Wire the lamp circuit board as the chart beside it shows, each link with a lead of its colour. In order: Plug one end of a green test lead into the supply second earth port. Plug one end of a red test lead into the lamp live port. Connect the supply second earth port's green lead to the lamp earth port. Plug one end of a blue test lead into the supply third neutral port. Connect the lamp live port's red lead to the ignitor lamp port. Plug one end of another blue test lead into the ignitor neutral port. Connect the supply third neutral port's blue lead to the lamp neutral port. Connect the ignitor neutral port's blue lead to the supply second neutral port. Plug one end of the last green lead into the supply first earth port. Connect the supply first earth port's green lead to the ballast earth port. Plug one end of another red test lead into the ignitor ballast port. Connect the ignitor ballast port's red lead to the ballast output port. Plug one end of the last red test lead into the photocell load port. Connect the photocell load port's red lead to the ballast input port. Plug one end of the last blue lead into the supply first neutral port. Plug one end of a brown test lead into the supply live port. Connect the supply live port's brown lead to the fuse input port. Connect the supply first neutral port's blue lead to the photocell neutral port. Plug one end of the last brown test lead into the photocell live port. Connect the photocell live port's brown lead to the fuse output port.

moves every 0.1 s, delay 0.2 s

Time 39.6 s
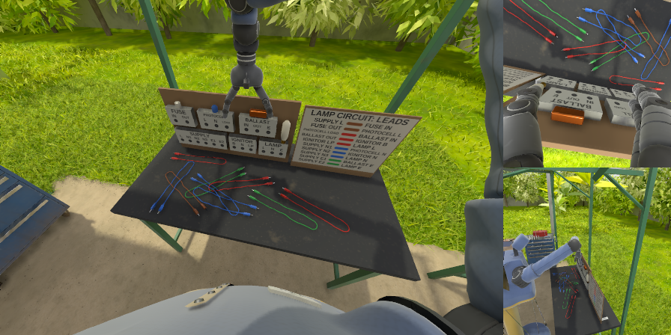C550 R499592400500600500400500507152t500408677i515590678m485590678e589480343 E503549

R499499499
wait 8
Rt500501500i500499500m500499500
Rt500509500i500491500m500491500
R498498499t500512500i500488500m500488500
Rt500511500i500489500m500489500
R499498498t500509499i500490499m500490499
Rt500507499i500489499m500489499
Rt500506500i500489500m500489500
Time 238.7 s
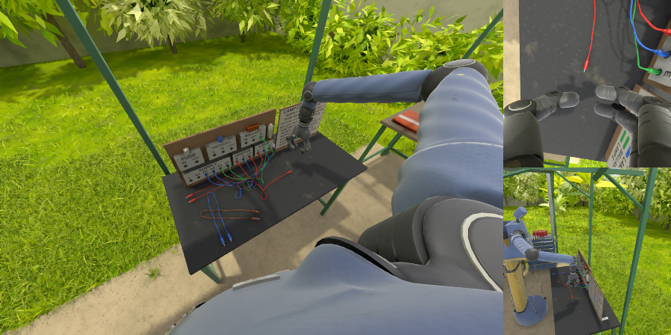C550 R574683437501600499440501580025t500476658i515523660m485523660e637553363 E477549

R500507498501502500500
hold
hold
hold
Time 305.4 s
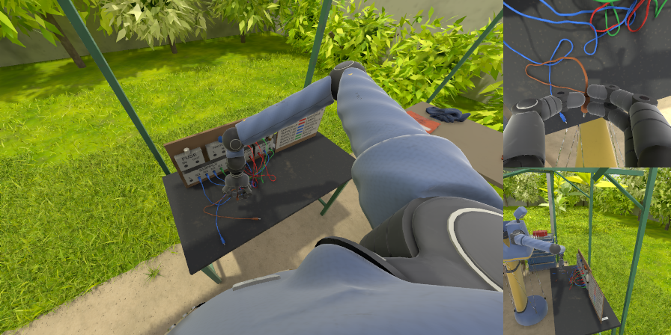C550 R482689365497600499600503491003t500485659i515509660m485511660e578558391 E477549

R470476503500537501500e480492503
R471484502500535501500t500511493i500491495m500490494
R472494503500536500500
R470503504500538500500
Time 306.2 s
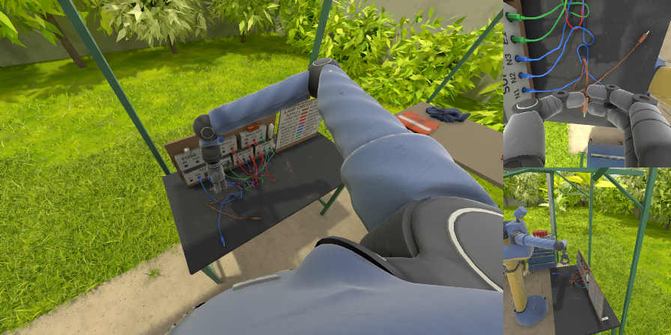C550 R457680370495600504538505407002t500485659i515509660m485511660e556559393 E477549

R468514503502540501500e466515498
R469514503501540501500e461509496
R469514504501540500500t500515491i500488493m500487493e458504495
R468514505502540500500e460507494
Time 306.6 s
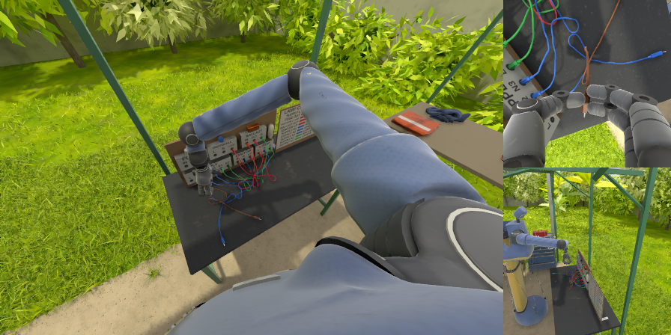C550 R445686372498600507482507402002t500485659i515509660m485511660e540561393 E477549

R468516504502539500500t500516489i500487492m500486492e463520492
R469515506502536500500e465512492
R471517509501530500500e463504491
R475518514501523500500t500517488i500486491m500485491e471506492
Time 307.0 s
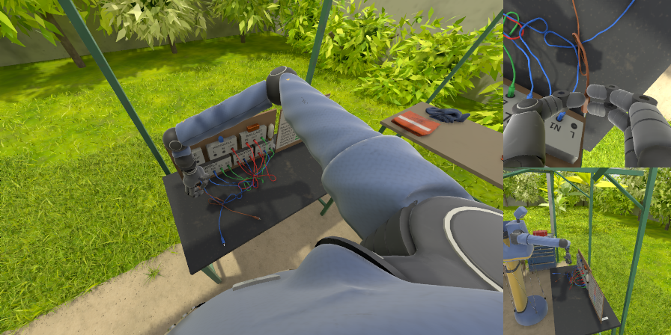C550 R432693375503600509432508427002t500485659i515509660m485511660e523566390 E477549

R479518518501514501500
R485520520
R488517519t500518487i500485490m500484490
R491515515
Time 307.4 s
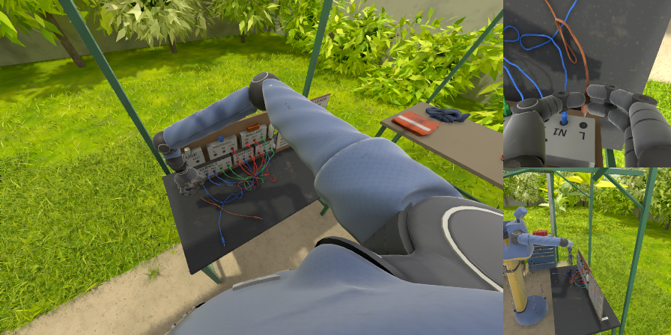C550 R423701382506600508414509450002t500485659i515509660m485511660e513569387 E477549

R494510508
R496505504t500520486i500484490m500482489
hold
hold
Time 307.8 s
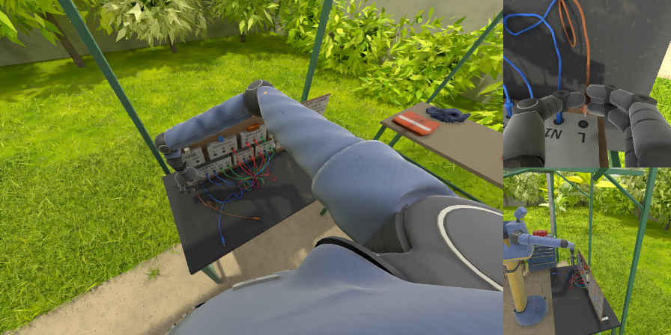C550 R419707387505600508414509449002t500486659i515509660m485511660e510572385 E477549

Rt500521485i500483489m500481489
hold
hold
hold
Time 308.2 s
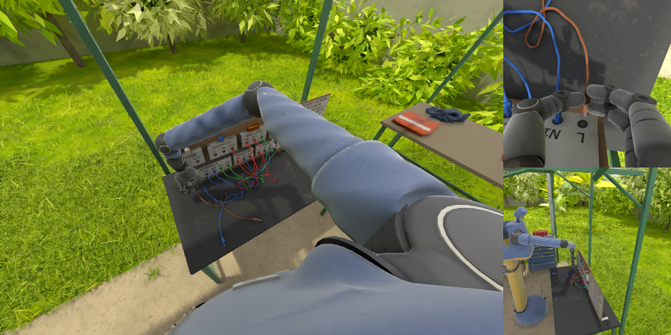C550 R419707388505600509414508449001t500486659i515508660m485511660e511572385 E477549

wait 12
R498499502500501500500
R496499505500502500500
R495499506500502500500
R495499505500502500500
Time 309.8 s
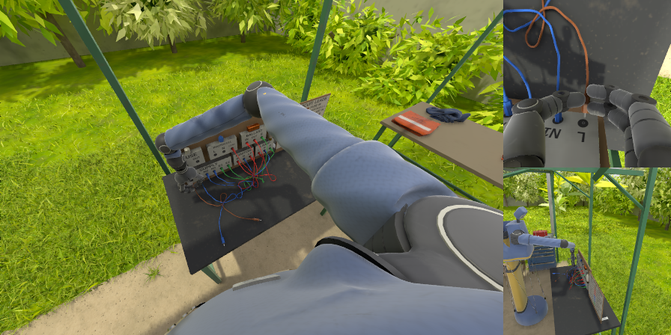C550 R419707389505600508414508450001t500486659i515508660m485511660e510573385 E477549

R496499505
R497498504
R497497504
R497497504
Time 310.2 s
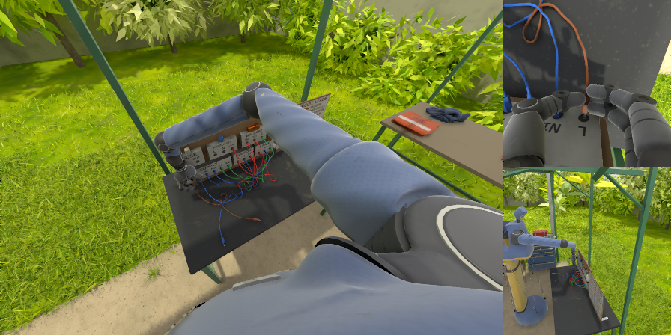C550 R417707391505600508413508452001t500486659i515508660m485511660e509573385 E477549

R497497503
hold
hold
hold
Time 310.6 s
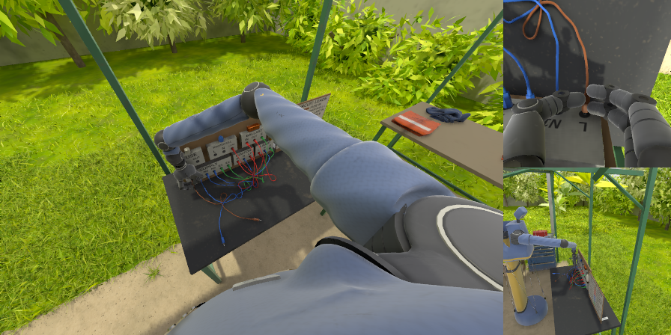C550 R416707393505600508413508452001t500486659i515508660m485511661e508573384 E477549

hold
R498496501
R496495504
R495495507t500522485i500482489m500480488e493497498
R494496507
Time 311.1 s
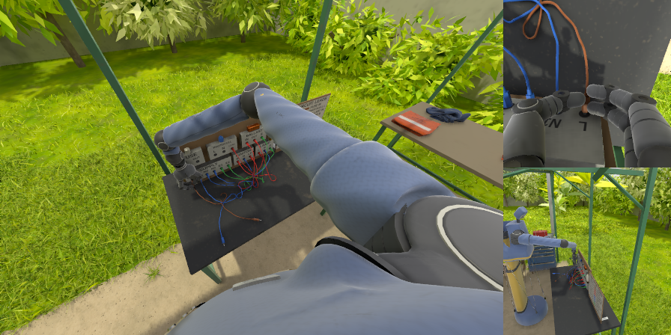C550 R416707393505600508413508452001t500486659i515508660m485511661e508573384 E477549

R495496505
R496496504501501500500t500523483i500482488m500479487
R498497502
R499498500
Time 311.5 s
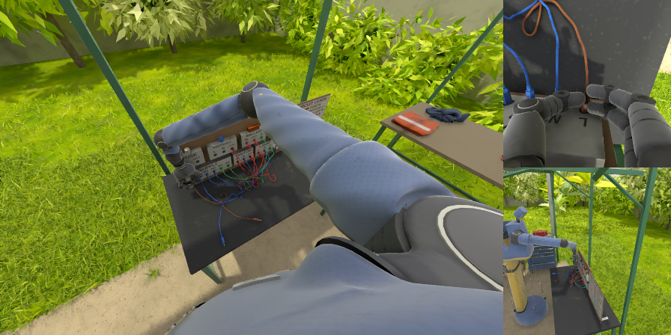C550 R415707395505600508413508452001t500486660i515508661m485511662e506572385 E477549

hold
hold
R499498499
Rt500516489i500489492m500487491
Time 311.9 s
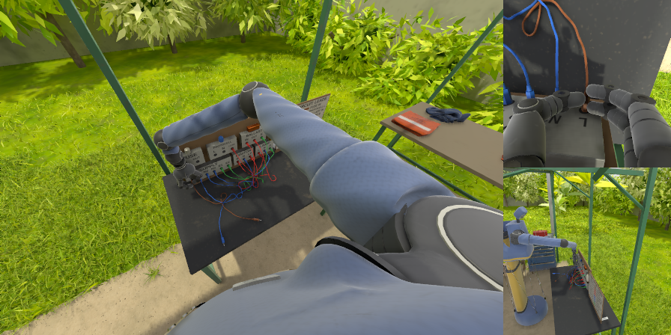C550 R415707395505600508412509452001t500486660i515508661m485511662e507572384 E477549

Rt500502495i500504497m500501496
Rt500492500i500513499m500511498
R499498498t500489501i500515500m500512499
Rt500488502m500512500
Rt500495500m500505501
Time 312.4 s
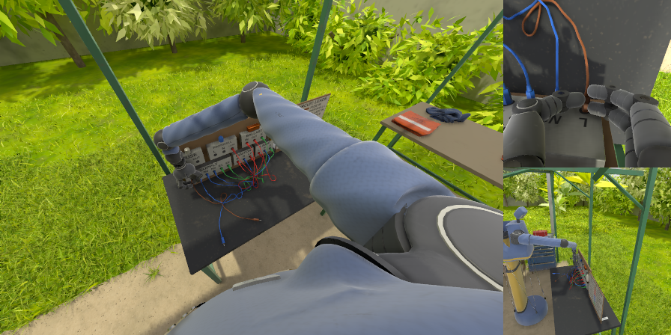C550 R415707395505599509412509453010t500482658i515514659m485516659e507572384 E477549

Rt500500499i500501500m500501500
hold
hold
hold
R502492496
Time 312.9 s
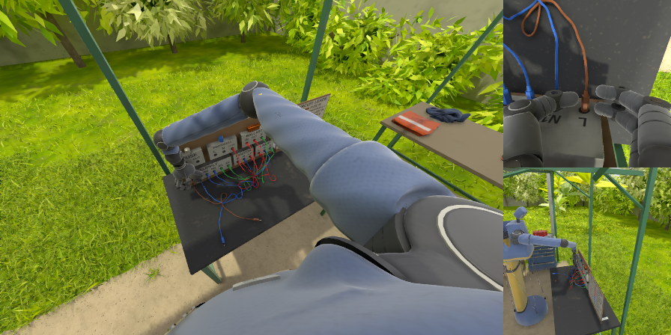C550 R415707394505599509412509453024t500476659i515523660m485523660e507572384 E477549

R504485492
R509480482
R515479473500499500500
R521481468500495499500e516488506
R524483467499489499500e520486507
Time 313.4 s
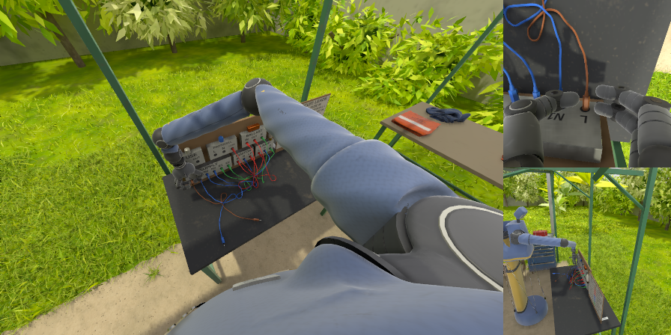C550 R418701389505599509412509452024t500476659i515522660m485523660e512568386 E477549

R529486472499479499500e524485508
R534489477499468500500e530484509
R535489482498462500500
R534490486498460499500
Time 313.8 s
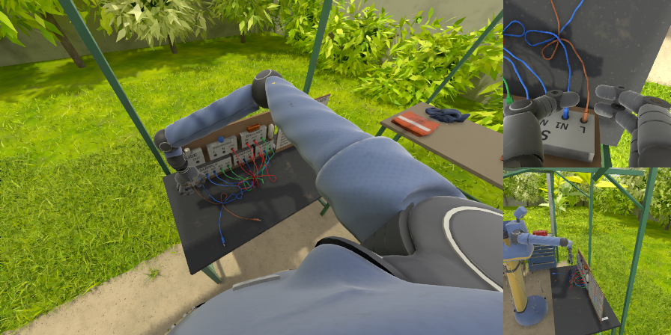C550 R429695378503599510425509434024t500476659i515522660m485523660e522562390 E477549

R532491487499459499500
R531491488499459499500e532483506
R532492488498460499500e531481504
R532491488498460499500
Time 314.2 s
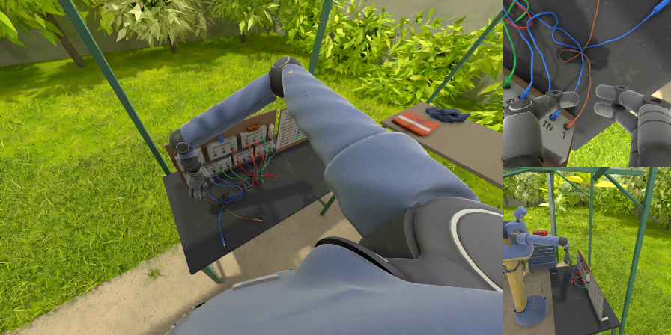C550 R442692372498600509474508404024t500476659i515522660m485523660e536554392 E477549

R532491487499459499500
R532491488499459499500
R532492488499460499500e528484500
R531494488499460499500
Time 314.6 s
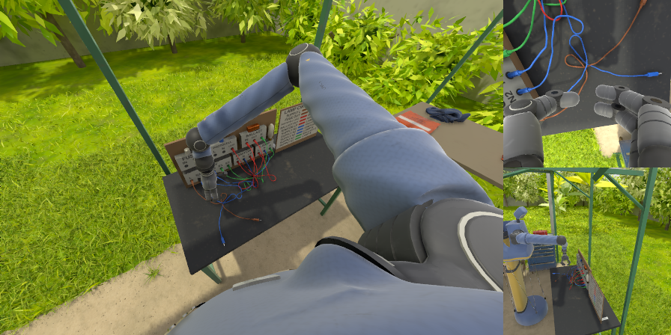C550 R456688367495600505532506405024t500476659i515522660m485523660e548546393 E477549

R531499488500459498500
R530505489500460498500
R530512488500460498500e528518500
R530518488500459499500
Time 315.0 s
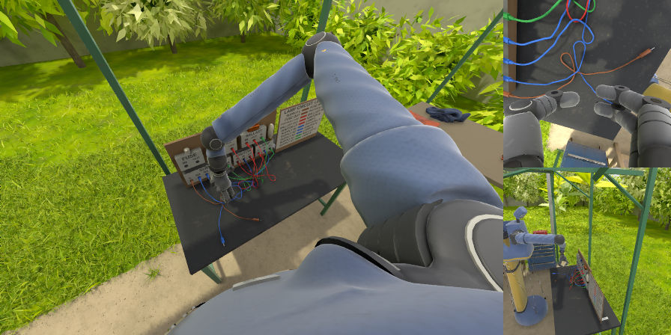C550 R468687362495600502579505439024t500476659i515522660m485523660e557542393 E477549

R530523488500460499500e528525499
R530524489500460499500e526528499
R529524488501460498500
R529523489501459499500
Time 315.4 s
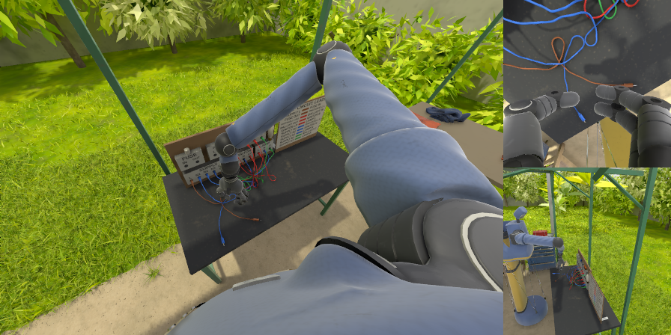C550 R481694357496600499600503492024t500476659i515522660m485523660e568551392 E477549

R529525488501459499500e530531495
R529525488501459499500e538539493
R529524488501461500500e534534491
R527523489501462500500e524521493
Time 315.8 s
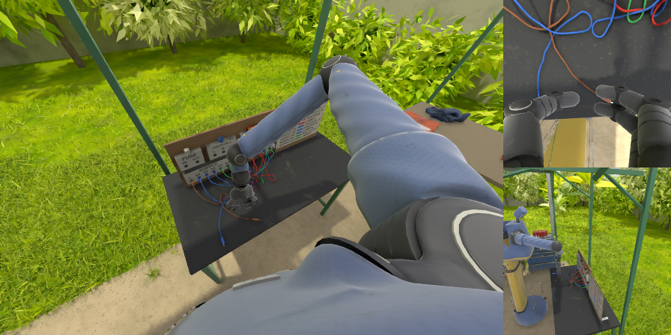C550 R494706353499600498587502549024t500476659i515522660m485523660e579563391 E477549

R523520490502467500500e523519493
R519516491502472500500e526522491
R516512492501478500500e523518491
R512508495500484500500e518509494
